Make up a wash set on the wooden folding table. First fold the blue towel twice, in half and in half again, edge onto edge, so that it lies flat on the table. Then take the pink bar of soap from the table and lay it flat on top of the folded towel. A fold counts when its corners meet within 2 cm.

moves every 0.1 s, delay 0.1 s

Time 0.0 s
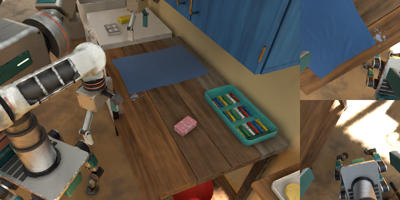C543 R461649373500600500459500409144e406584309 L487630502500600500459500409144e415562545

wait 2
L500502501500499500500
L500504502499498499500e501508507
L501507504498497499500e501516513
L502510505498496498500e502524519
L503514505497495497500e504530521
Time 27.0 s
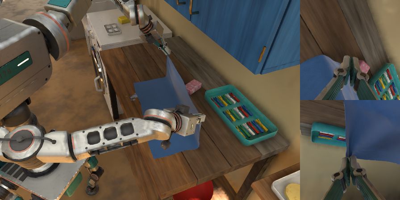C543 R547657388563552558425521563001e423627335 L523657505555581521581453466002e433586553

R482513495500499501500 L482513496498500508500
R470522491500499502500 L472522493496500512500
R463528490500498503500 L466527491495500514500
R460532490500498504500 L463532491495499516500
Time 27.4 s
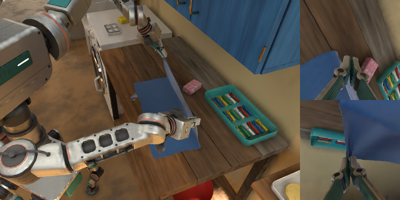C543 R541661386563552558425521563001e421630326 L518661503549585518585459467002e432586553

R460535491501498504500 L462535492495499517500e503507502
R461536490502498504500 L463537492495499517500
R462536490 L464536491495498516500
R466532492502498502500 L467533492496498513500
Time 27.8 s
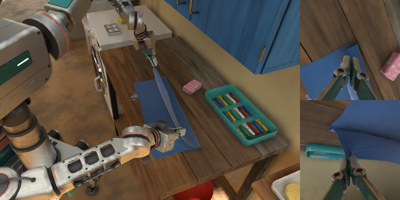C543 R528673383559554559423517561001e414636310 L505673500532594513592473470002e433588554

R471527493 L472528494497498511500
R481518495 L482518496
hold
hold
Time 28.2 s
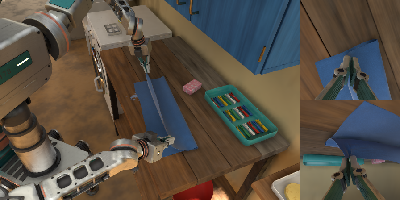C543 R519681381558554561422515561001e408642301 L497681498521597511595482473002e434590554

hold
L500500500
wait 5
R492508498501500501500 L492508498499499503500
R484516496501500502500 L483516497498499506500e501510503
R476524494502500502500 L476524495497499508500
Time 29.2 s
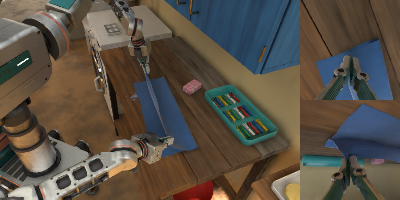C543 R519681381558554561422515561001e407642300 L496682498520597510595483473002e434590554

R475525494502499501500 L474526495497500508500
R476524495502499500500 L476524495499499508500
R479522495502499500500 L478522496500499506500
R482518496 L482518496501498505500
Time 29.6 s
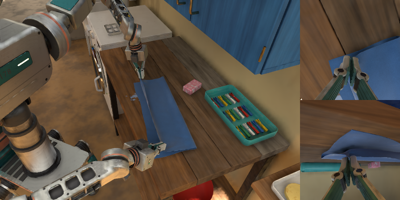C543 R511689379557554562421513561001e402647294 L488690497512599508596491474002e435594555

R486514497 L486515497
R491508499501500500500 L492509498501499502500
hold
hold
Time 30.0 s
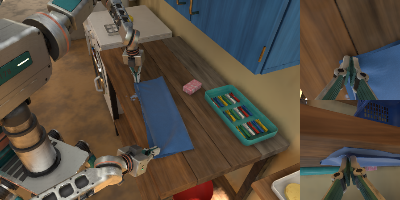C543 R506694378557553563421512560001e398651291 L483695495507599509597495476002e437596555

hold
hold
hold
R500499500500500500520 L500500500500500500520
hold
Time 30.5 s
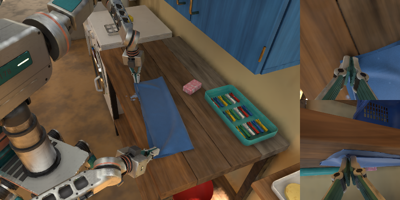C543 R505695378557553564421511561001e397651291 L483695495507599509597496476002e437596554

L499499500
hold
R496500501 L494499499
R491499502 L489500498
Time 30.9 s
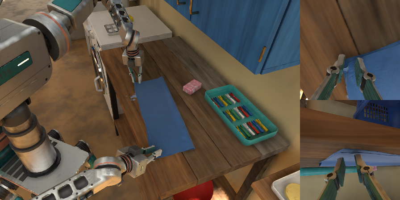C543 R505694378557553564421511561022e398651291 L483695495507599509597496476022e437596554

R486496502 L483498497
R483492500 L481493496
R483485495e490487485 L484482496e490483500
R484478491 L489470497e487477498
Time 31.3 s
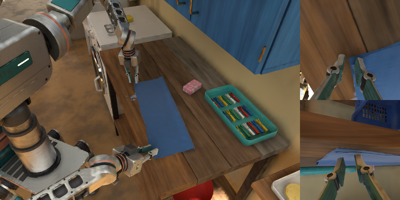C543 R501693378557553563421512561022e396650289 L478694494507599509597495476022e436594554

R485472488 L493463497e484473498
R486473489 L495462498e484472496
R490481491 L496473498
R495489496 L498485499
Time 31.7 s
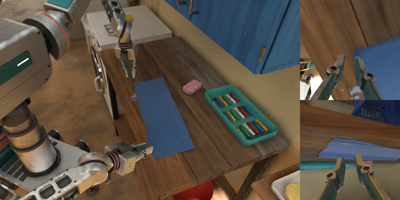C543 R496685374557552563421512561022e392645283 L475683493507599509597495476022e431585554

hold
hold
hold
hold
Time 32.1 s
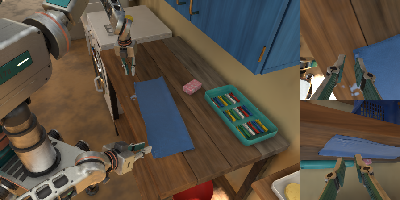C543 R495683374557553564421511561022e391643282 L475680493507599509597496476022e429583553

R502498499494497495518 L510497491494504497518
R504496499488493491500 L520495482488508494500
R506494499483491488500 L527493474484511491500
R506493499481490487500 L528493472483512490500e494537517
R507493498480489487500 L529493470484512489500
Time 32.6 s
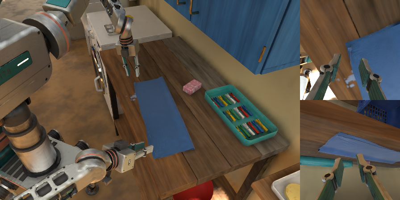C543 R496682374557554561419524554038e392640282 L480679489512599499595488470040e428588557

R506494498480489488500 L529492468485512489500
R506493498480488489500 L528493468487511489500
R506495499480488489500 L527494467489511489500
R506495499481488490500 L527495467491510490500
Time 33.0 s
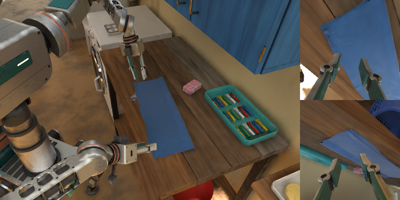C543 R498680373558559556419546536040e395633283 L489677479522595480587471461040e428599561

R506496499481487490500 L527495466493510490500
R506495499482488491500e506486505 L526497468495509491500e526585492
R506496500482488492500e510479509 L524498469496507492500e528589483
R506497500482488492500e510478509 L524498468498507493500e531581473
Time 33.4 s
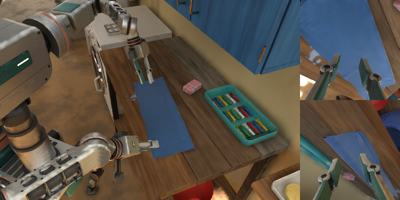C543 R500678373558563551421559516040e398627285 L497675469529591470580460455040e434619560

R506497500482487492500 L524498466501508494500
R506499500481486492500 L525499463503508494500
R507499500481486492500 L525500462505509495500
R507499500481486491500 L525501462506509496500
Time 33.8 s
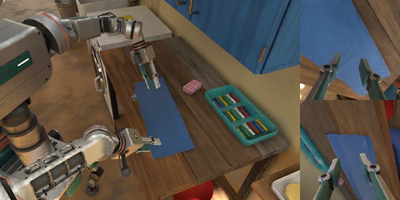C543 R502677373557568546427567492040e402620289 L505675459532588465572453449040e445643550

R506501500481485492500 L524501462507509497500
R506501500481485492500 L524501461508509497500
R506501501481485492500 L523501461509509497500
R506501501481485492500 L523501461510510498500e532508445
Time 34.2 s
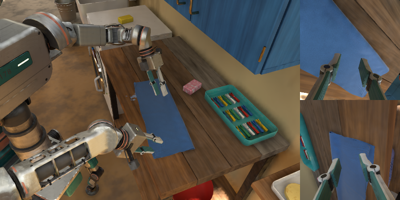C543 R504677373557572540439569462040e405615293 L514675445532589469564455437040e458652534

R506502502481485492500 L523502461510510499500e529505444
R505503501481485493500 L523503460510510499500
R504504502481484494500 L522504460510510499500
R504504502481484494500 L521504460511510498500
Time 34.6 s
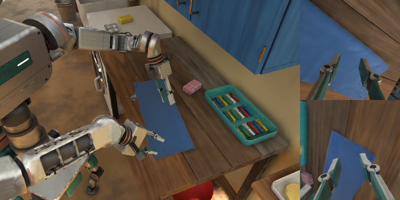C543 R506678373557575534453563438040e407610297 L522676432530592475555462426040e469653516

R504505503481484495500 L521505460511510498500
R503506503481484495500 L521506460511510498500
R503506503481484496500 L520506460511510499500
R502507502481484496500 L519507461511509499500e508494442
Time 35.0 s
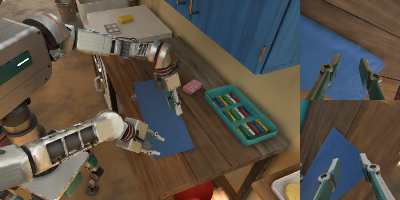C543 R508680374556578528471550419040e410606302 L529677419528595484546472416040e475651497

R503507503481484496500 L518508460510509499500
R502508503481483497500 L518509460510509500500
R502508504482483497500 L518510460510509500500
R502508503482483497500 L517512460510509501500
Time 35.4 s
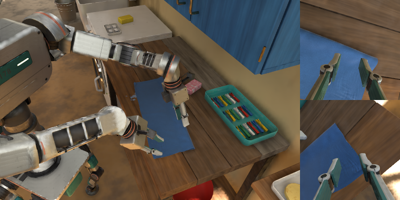C543 R508682375556580522487534407040e412603308 L535679407527596492538482409040e478649478

R501508502482483497500 L516513460509509501500
R500508503482483497500 L514514461508509501500
R501508503483483497500 L512515463508509501500
R501506502487487498500 L509513471506507500500
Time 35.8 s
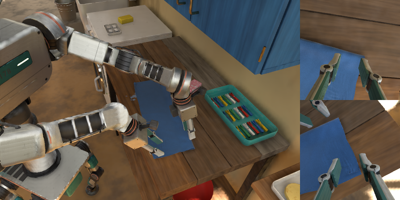C543 R509685376555582515509512401040e414600314 L541684393524597501527494404040e477643457

R501504501492492499500 L505508482
L503504493
hold
L501501500500500500500
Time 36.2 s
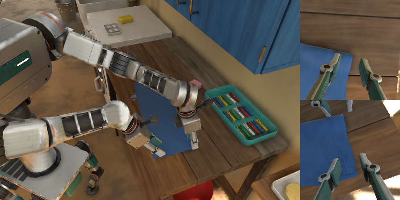C543 R509686377555583512521500402040e415599317 L543687385524597505521500402040e473638445

hold
hold
hold
R501510500 L501510501
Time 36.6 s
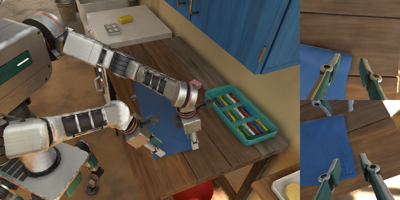C543 R509686377555583512521500402040e415599317 L543687385524597505521500402040e473637444

R502520500 L502520501
R502526500 L503526502
R503524501 L503525501
R501518500 L502519501
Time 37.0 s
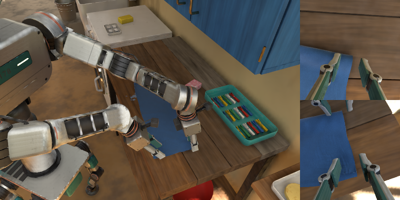C543 R510691377554583512521500402040e416602318 L544692386523597505521500402040e473639445

R500514500 L500514500
hold
L500505500
hold
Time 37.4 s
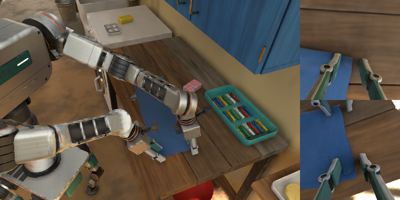C543 R510696377555583512521500402040e417606318 L544696386524597505521500402040e472641444

hold
R500504500500500500460 L500504500499500500460
hold
hold
hold
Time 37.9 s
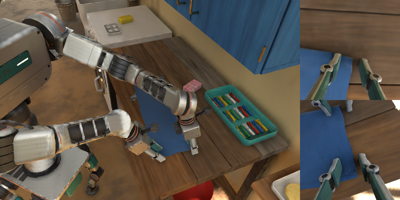C543 R510696377555583512521501402029e417606318 L544696386524597505521500402033e472642445

hold
hold
hold
hold
R504491494500501499500 L503491494496500499500
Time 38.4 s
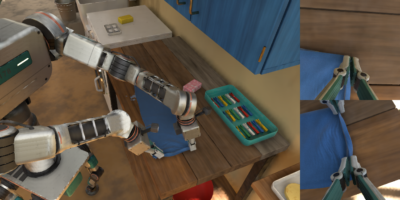C543 R510696377555583512521500402003e417606318 L544697386524597505521500402003e473642445

R509480486500501498500 L507480487491500497500
R514466477500502497500 L512465480486500495500
R517456471500502496500 L514455475483500493500
R518451467501502495500 L516450472481500492500
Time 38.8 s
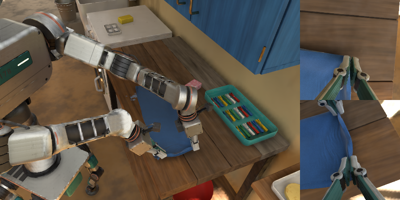C543 R513690372557581511520500402003e416604316 L547690382527596495521489403003e474641447

R519450465501502495500 L518448470481500492500
R520449464501502495500 L519447470483500492500
R520449465501501496500 L519447469485500492500
R520449465502501496500 L518448469487500492500
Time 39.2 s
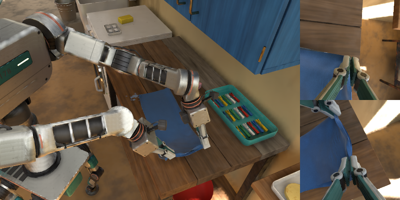C543 R519673361562578511518500402003e412597310 L552673372535591477519469407003e475637449

R519449466 L518448470489499493500
R518448471502500497500 L516447477492499493500
R515447480502499498500 L513448488495499494500
R508457499502499498500 L505459506497499495500
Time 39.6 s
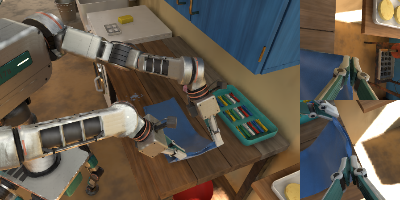C543 R525656350564576512517501402003e409594306 L558656363542584467517457411003e474627443

R501471515 L499474521e511504527
R498486519 L497489522e511511529
R498494513500500499500 L497497514500500499500
L498499504
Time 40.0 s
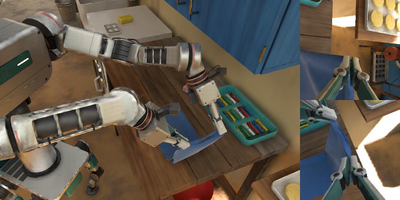C543 R526646354565575514518502402003e408590308 L558647368546582465516454413003e476625448

R499500499
hold
hold
hold
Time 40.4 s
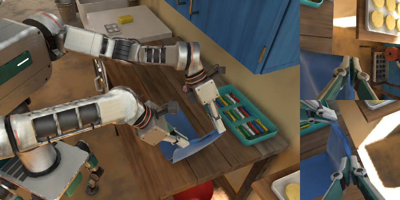C543 R526646354566574514518503402003e408590308 L558647369546582466516455412003e477626450

hold
hold
L500500499
R500501499
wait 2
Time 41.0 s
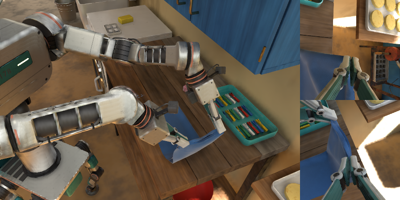C543 R526646354566574514518503402003e408590308 L558647368546582466516455412003e477626450

R500500500
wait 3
R496500512501500500500 L496500512
R492499526501499500500 L492500526501500500500
R488499542502498500500 L488500543501499499500
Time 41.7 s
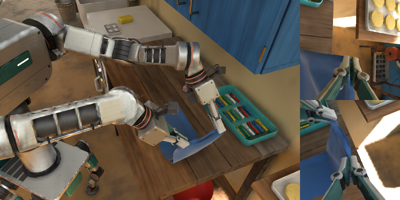C543 R526647354566574514518503402003e408589308 L558647369546582466516455412003e477626450

R485500552502498500500 L484501553502499500500
R483504555503498500500 L482505558504499500500
R482510557503497500500 L481510560505499501500
R482518556504497501500 L481518559506499502500
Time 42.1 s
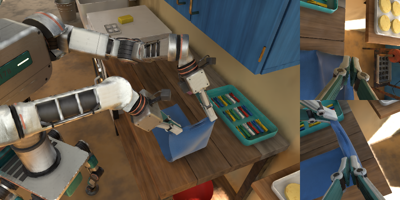C543 R521647369565574517520505402003e409587312 L553647384548582468516456412003e480634466

R483525555504496501500 L482525558506499503500
R484532551504496501500 L483533554506499504500
R485538548504496501500 L484539551506499505500
R485542546504497502500 L485543548506499505500
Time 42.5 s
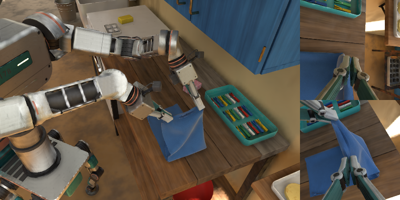C543 R516652385564574521523508403003e412588318 L548653401547584473517461410003e480642483

R486544545505497502500 L486545546506499505500
R486545545505497502500 L487545545506499505500
R486543543505497502500 L487544543505499506500
R488539539504497501500 L489539538505499505500
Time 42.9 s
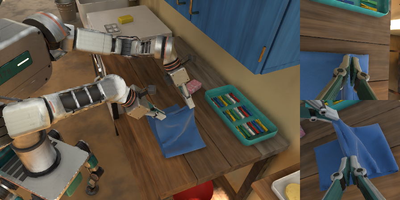C543 R511666400562574527526513404003e416595324 L543666416544587479520468408003e476648497

R490532533503497501500 L491533532504499505500
R494521521 L494521520
L496511511
hold
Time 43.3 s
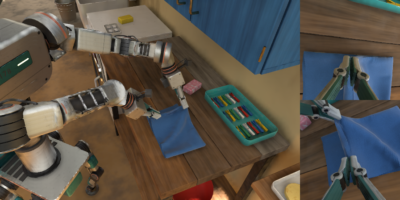C543 R507679413560573532529518406003e420602330 L539680429539591484523474406003e473652506

R499501500
L500500500
hold
R498504506501500501500 L499504505501500501500
R495510516503500502500 L496510515502501502500
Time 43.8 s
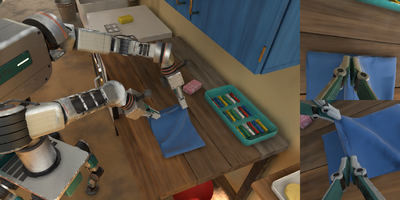C543 R507680414560573533529518406003e420602330 L538680430538591484523474406003e472652507

R493517526504499502500 L494518526503500503500
R492522531505498502500 L493522531503500503500
R492524530 L493524531503500503500
R492524527504498501500 L493524527502500503500
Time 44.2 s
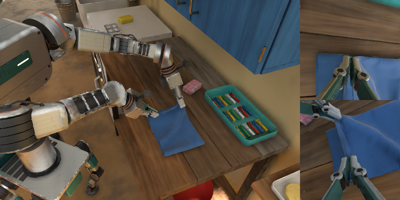C543 R505684421558573536530522407003e421606333 L537685437536592487524477406003e470653512

R494522523503498501500 L494522522502500503500
R495518518 L496518518502499503500
R497513513e502515506 L497513512
L499507507
